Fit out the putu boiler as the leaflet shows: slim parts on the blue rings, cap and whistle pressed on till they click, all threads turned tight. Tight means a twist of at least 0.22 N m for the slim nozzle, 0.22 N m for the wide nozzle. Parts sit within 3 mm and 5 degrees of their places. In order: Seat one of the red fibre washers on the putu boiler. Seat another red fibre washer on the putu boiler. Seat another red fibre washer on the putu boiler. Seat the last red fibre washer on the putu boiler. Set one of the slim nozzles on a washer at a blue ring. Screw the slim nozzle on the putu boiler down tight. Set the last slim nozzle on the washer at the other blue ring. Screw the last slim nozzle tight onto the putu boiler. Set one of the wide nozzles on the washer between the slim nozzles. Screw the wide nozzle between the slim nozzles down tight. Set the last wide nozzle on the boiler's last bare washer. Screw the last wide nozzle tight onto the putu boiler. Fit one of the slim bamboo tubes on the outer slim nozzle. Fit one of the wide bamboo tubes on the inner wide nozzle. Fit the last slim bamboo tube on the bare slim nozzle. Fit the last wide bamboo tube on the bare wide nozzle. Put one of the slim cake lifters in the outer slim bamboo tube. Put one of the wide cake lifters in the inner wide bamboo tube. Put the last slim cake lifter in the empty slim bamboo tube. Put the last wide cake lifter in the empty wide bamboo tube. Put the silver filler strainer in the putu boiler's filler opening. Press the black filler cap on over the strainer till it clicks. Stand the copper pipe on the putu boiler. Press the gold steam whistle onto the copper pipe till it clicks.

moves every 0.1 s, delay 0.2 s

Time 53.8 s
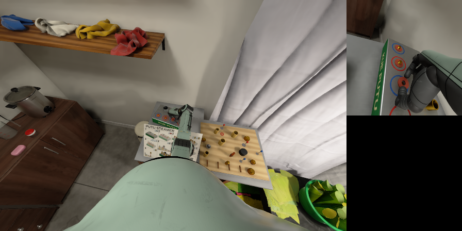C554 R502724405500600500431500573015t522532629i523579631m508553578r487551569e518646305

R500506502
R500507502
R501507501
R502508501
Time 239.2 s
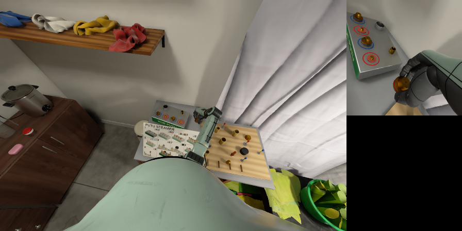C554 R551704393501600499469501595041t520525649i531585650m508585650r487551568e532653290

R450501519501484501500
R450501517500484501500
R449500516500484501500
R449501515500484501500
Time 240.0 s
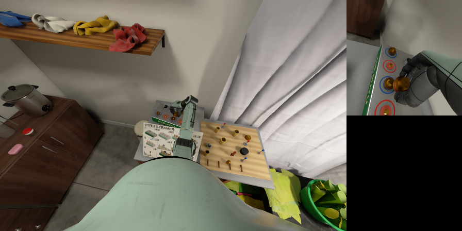C554 R502705408500600499426501567041t520525649i531585650m508585650r487551568e518644308

R468518508501490500500
R478519506500493501500
R487515504500496501500
R494510502501498501500
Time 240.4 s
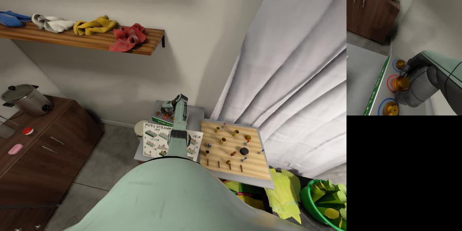C554 R486712411501600499416501554041t520525649i531585650m508585650r487551568e513637316

R499504501501499500500
R501501501
hold
hold
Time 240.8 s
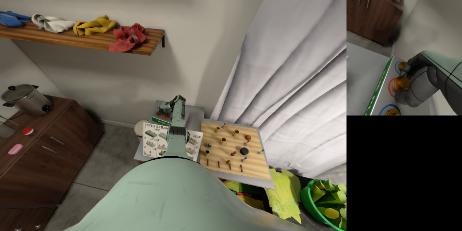C554 R484714412501600500415500552041t520525649i531585650m508585650r487551568e512636318

hold
hold
R501500501
hold
hold
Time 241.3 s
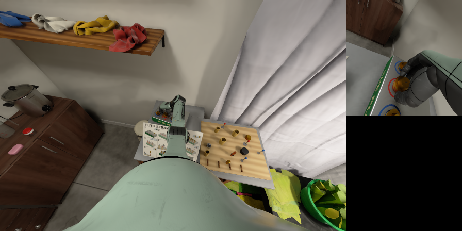C554 R484714412500600500415500552041t520525649i531585650m508585650r487551568e512636317

hold
R502503502t500518496m499490496r499501500
R502505502500500501500
R502506501
R502507500
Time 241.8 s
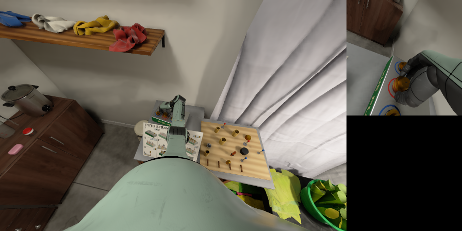C554 R484714412500600500415500552041t520525648i531585650m508585650r486551567e512635318

R501507501
R501507501
hold
hold
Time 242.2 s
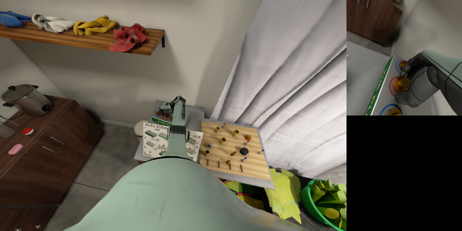C554 R484716412500600500415500552041t519525648i531585650m508585649r486552568e513634319

hold
R501503502500504500500t500518497m500491498
R501503502500510500500
R501503501500517500500t500517497i499493498m500492498
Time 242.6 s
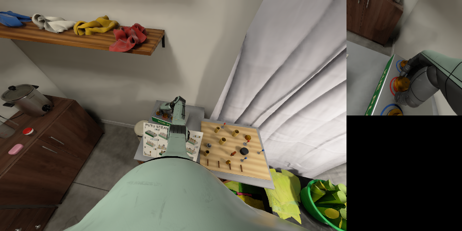C553 R484717412500600500416500554041t519524648i531585650m508585649r486552568e512635318

R502503501500523500500m500493498
R502503501500526500500t500516497
R501502501500527500500i499493499
R501502501501527500500
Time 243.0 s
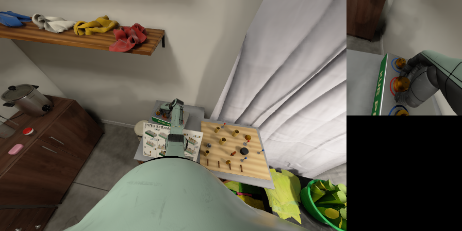C553 R484717412500600500437500578042t519524649i531585649m508585650r486552568e510645308

R501502501501527500500
R501502501500526500500
R501502501500525500500
R501502501500525500500
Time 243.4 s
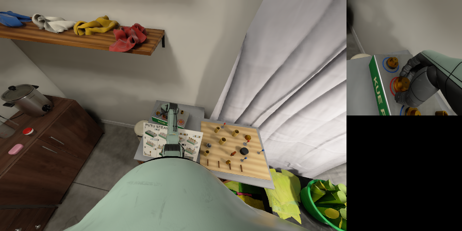C553 R484717412499600500474500597042t519524649i531585650m508585650r486552568e505651299

R501502501500525499500
R501502501500525499500
R501502500500526500500
R501502500500527500500
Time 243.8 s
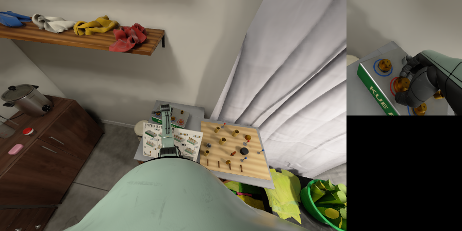C553 R484717412500600500508500600042t518524649i531584650m508585650r486552568e502652297

R501502500500527499500t502516497
R501502500499528499500
R501502500499530500500
R500501500499530499500
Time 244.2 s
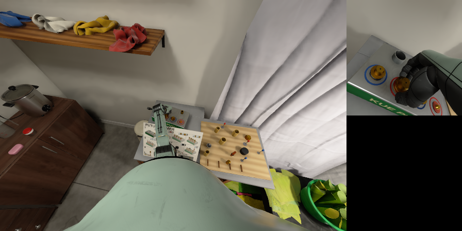C553 R484717412499600501553500585042t518524649i531584650m508585650r486552568e495649300

R500501500499526499500
R500501500499522500500
R500501500499520500500t504516498
R501501500499519500500
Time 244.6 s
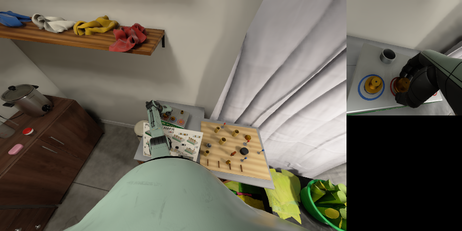C553 R484717412500600501580500560042t517524648i531584650m508585650r486552568e490643307

R501501500499512500500
hold
hold
Rt504513498i499495499m500494498
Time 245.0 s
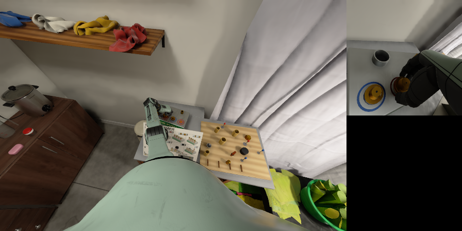C553 R484717412500600501591500541042t518524649i531584650m508585650r486552568e486633317

R500501500500499500500t501505499i500498499m500498499
R500501500500498500500t499500500i500501500m500501500
R500501500499498500500t500499500
R501501500499498500500t500499500i500501500
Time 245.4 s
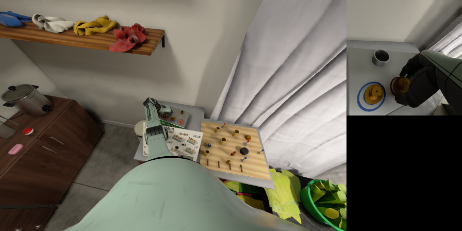C553 R484717412500600501591499542043t517523649i531585650m507586650r486552568e486634316

R501501500500498500500t501499500i500501500m500501500
R501499499500496500500t501497500i500503500m500502500
R501495499499493500500t501495500i500505500m500505500r500499503
R502494498499488500500t501497500i500505500m501505500r501497507
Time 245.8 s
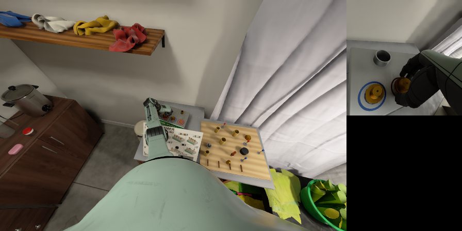C554 R484716412501600501589499546047t518522649i531587650m507589650r486552568e487635315

R502494499500482501500t501499500r501497508
R502498498500476501500t501501500m501501500r501498508
R501500499500470500500
R501501499500469500500t501501500m500499500r500500504
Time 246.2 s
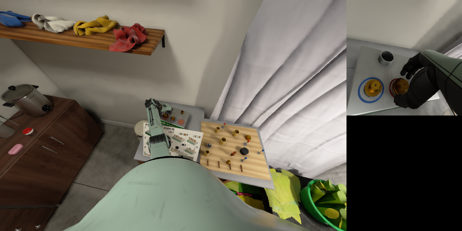C554 R484714412500600500573500568055t519519649i531592650m508593650r487548576e491644306

R502501500500470501500
R502502500500471501500
R502502500500472501500
R502502500500473501500
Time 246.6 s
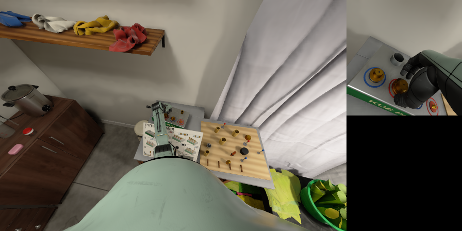C553 R484713412501600500540500592054t519520649i531592650m508592650r487548580e496650299

R502502500500473501500
R501502500500473501500
R502502500500474501500
R502502500500474501500
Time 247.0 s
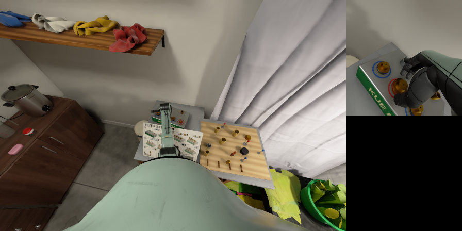C553 R484713412501600500498500600053t519520649i531592650m508592650r487548580e502652297

R502501500500474501500
R501501500499474501500
R501502500499473501500
R502502501499472501500
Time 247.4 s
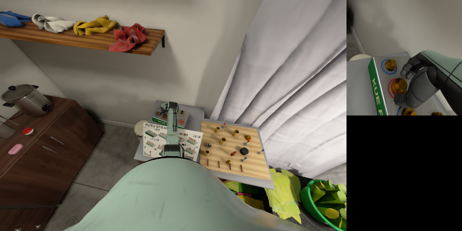C553 R484713412500600500454500589053t519520649i531592650m508592650r487548580e507649302

R502502501499471501500
R502501501499472501500
R501501500500482501500
hold
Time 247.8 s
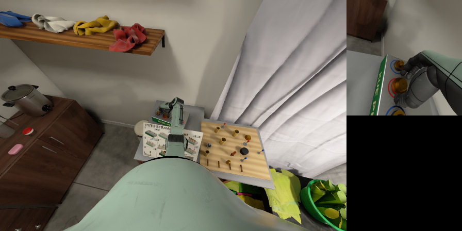C554 R484714412500600500421500561053t519520649i531592650m508592650r487548580e511640313

R501501500499499500500
R501500501
Rt500502500i500499500m500498500
Rt500505500i500495500m500495500
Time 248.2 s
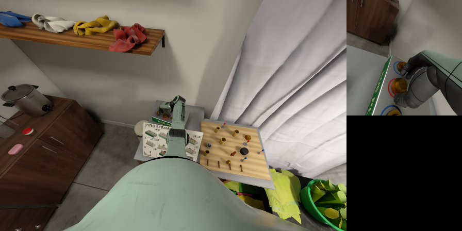C553 R484713412500600500418500557053t519520649i531592650m508592650r487548580e512638316

R501502501499501500500t500505500m500495500
Rt500505500i500496500m500495500
R501502500500501500500t500504500i500496500m500495500
Rt500504500i500496500m500495500
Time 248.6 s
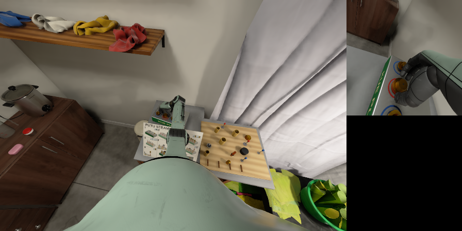C554 R484713412500600499418500557044t519524649i531587650m508587650r487548580e512637316

R501502501500501500500t500504500i500496500m500495500
R501501502500502500500t500504500i500496500m500495500
R501502501500502500500t500505500i500496500m500495500
R502502500t500505500i500496501m500500499
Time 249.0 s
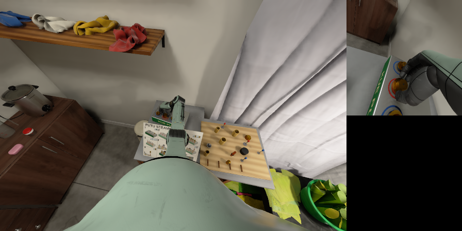C554 R484713412500600500419500559034t520529649i531582650m508582650r487548580e512638315

R502502500500501500500t500500499i500496500m500500499
R502502500500502500500t500499500i500495500
R501502500500503500500t500503499i499498499m500498499
R501502500500505500500t501510499i499495499m500495499r500500498
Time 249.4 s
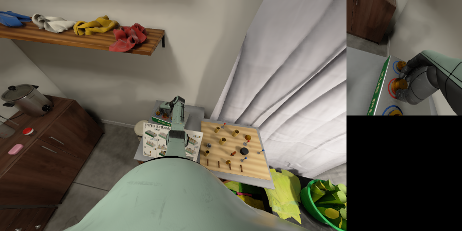C554 R484713412500600500421500561031t520530649i531579650m508583650r487548580e512639314

R501501500500509500500t501515497i499493498m499493498r500500496
R502501501500517500500t502517496i499491498m499492498
R501502501500525500500m499491497r500500496
R501502501500527500500r500500497
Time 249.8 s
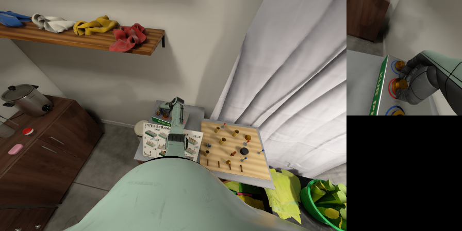C554 R484713411500600500432500573029t519532649i531579650m508583650r487549576e510644308

R501502500500527500500r500500497
R501502501500527500500r500500497
R501501501500527500500
R500501500499526499500r500501497
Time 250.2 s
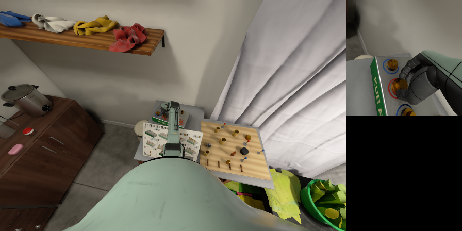C554 R484714412499600500468499595029t519532649i531579650m508582650r487549573e506651299

R500501500499526499500
R501501500500526500500r500501497
R500501500500527500500
R500501500499527499500r500501498
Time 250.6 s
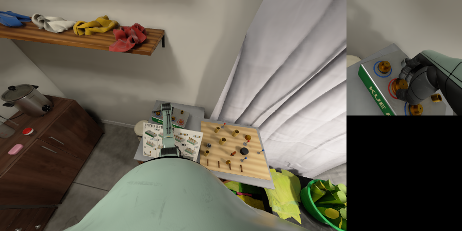C554 R484714412499600501508499600029t519532649i531579651m508582650r487550570e501653296

R500501501499527499500
R500501501499529500500
R500501500499530500500r499501499
R500501500499530500500
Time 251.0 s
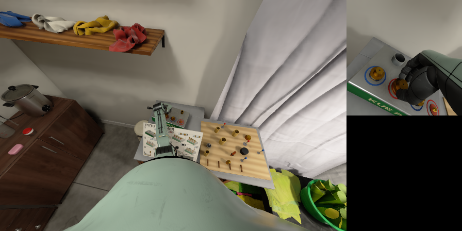C553 R484714412499600501550500587029t518532649i531578651m508583650r487551568e496650299

R500501500499529500500
R500501500499527500500
R500501501498524500500
R500501500498515500500
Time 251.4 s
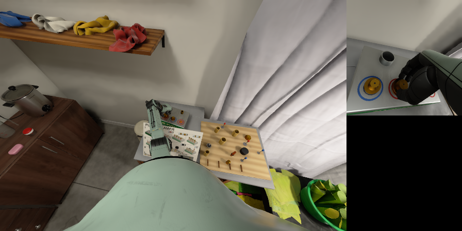C553 R484714412500600502582499557029t518532649i531578651m508583650r486551567e489642309

hold
hold
R500501499499499501500t503512497i499494498m500493498
R500501500499498501500t501504499i500498499m500498499
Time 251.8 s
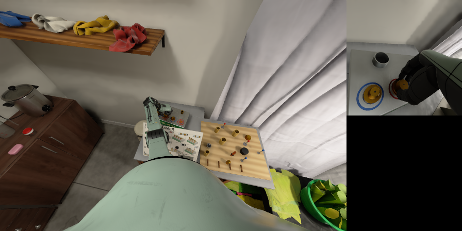C554 R484714412501600501589499546029t517533648i531578651m508583650r486551567e487637314

R500501500499498501500t500499500i500501500m500501500
R500501500500497501500
R501501500500493500500t500499500i500501500m500501500
R502501499499487500500t500499500m500501500
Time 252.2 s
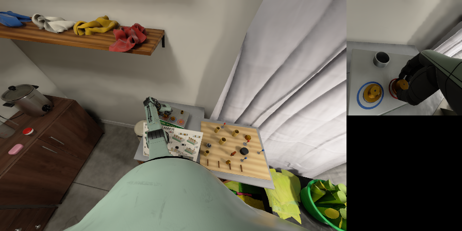C554 R483714412500600501587499548031t517532648i531579650m508584650r486551567e487638313

R502501499499478501500t500496500i500503500m500503500
R502501499500471501500t501495500i500507500m500505500r500499504
R501501498500469500500m500503500r500499506
R502502499500469500500t502498500m500500499r501499506
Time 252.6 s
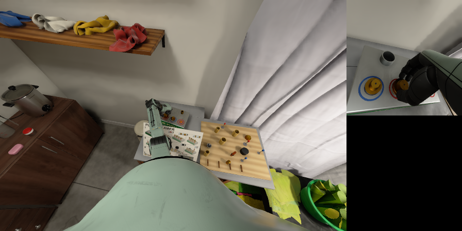C554 R483713412500600500568500573037t517528648i531583650m508587650r486551567e492646304

R501502500500469501500i500501499m500498499r501499507
R502502500500471501500r500499506
R502501500500473501500r500499505
R502501500500473501500r500499503
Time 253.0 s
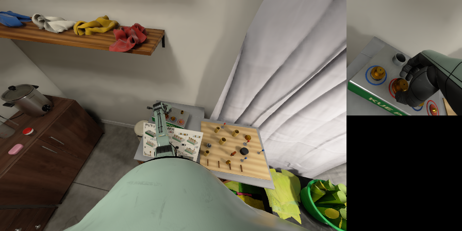C554 R484714412500600500528500596041t519526648i531586650m508587649r487549576e499651297

R502501500500473501500
R502502500500473501500
R501502500500473501500
R501501500500473501500
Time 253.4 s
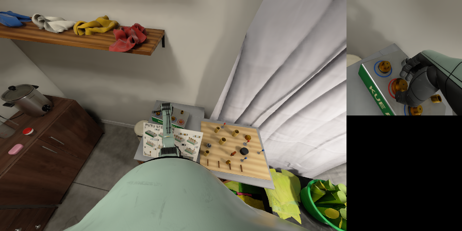C553 R484714412500600500486500599041t519526648i531586649m508587649r487548579e504652297

R502501501500473501500
R502502500499473501500
R501501500499472501500
R502502501499470500500
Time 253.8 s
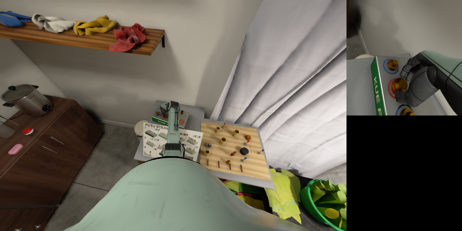C553 R484714412500600501452500588041t519526648i531586649m508587649r487548579e507649301

R502502501499470500500
R501500501499480501500
hold
hold
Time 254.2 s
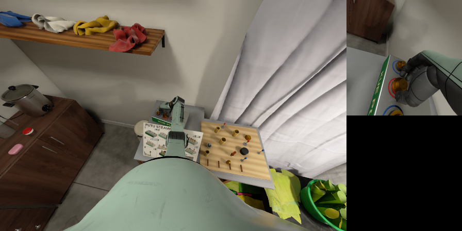C554 R484713412500600500419500558041t519526648i531586649m508587649r487548579e512638315

R501501500500500500500
hold
hold
Rt500504500i500497500m500496500
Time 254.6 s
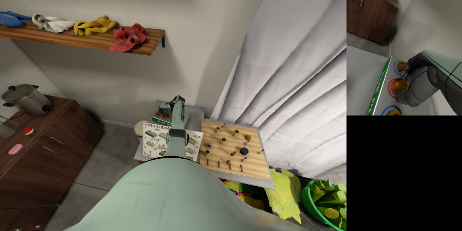C553 R484713412500600500418500557041t519526648i531586649m508587649r487548579e512638315

R501502501500501500500i500496500
Rt500504500m500496500
R501502500500501500500t500504500i500497500m500496500
R502502501500502500500i500497500m500501500
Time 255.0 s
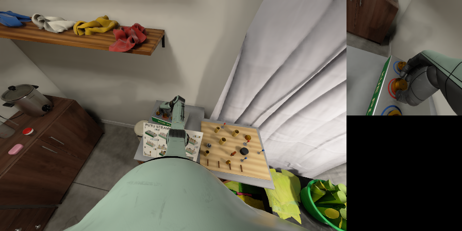C554 R484714412500600500418500558035t519530648i531583649m508583649r487548579e512638315

R502502501500503501500t500499500i500497500
R501502501500505501500i500497500
R500501500500508500500i500497500
R500501500499516500500i500497500
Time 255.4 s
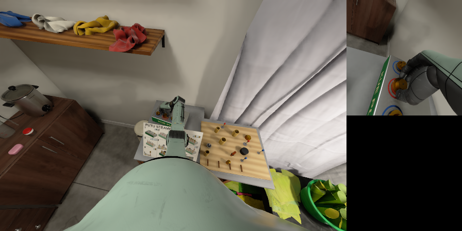C554 R484714412499600500422499562033t519530649i531580649m508584650r487548579e511640313

R501502501500524500500i500496500
R501502500500527500500t500501500i499501500
R501502500500527500500t501507499i499499500m500497500r500500499
R501502501500527499500i499498499m500497499r500500497
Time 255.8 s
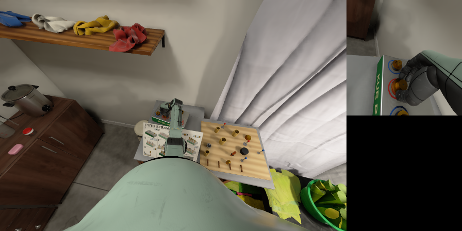C553 R484713412499600499446500584032t519529649i531577650m508584650r487548579e508647304

R501502501500527499500t501507498m500497499r500500496
R501502501501526500500t501507498i499496499m500497499
R501502501501526500500t501508498r500500497
R501502501500526499500t501509499i499495499m500498500r500501497
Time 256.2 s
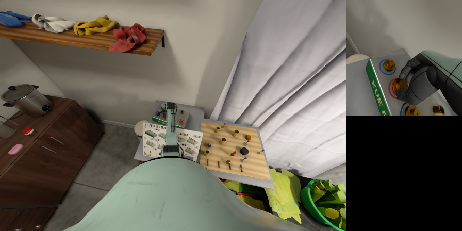C553 R484714412499600500480500598028t519532648i531577649m508581649r487548576e505651299

R501502501500526499500t502510499m500498500r500501497
R501502501500527500500t502511498i499494499m500497499r500501497
R501502501499527500500t502513497i499493498m500496499r500501497
R501502501499528499500t502514497i499492498m500495499r500501497
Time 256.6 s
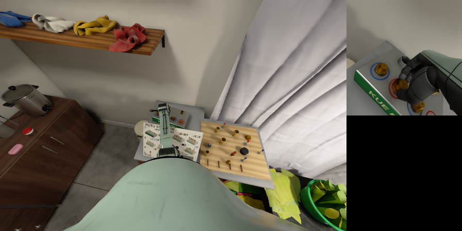C553 R484713412499600501525499597026t519533648i531577650m508580649r487549572e499652297

R501502501499529499500t503514497i499491498
R501502501499530499500r500501498
R501502500499529499500m500495498
R501503500499527500500
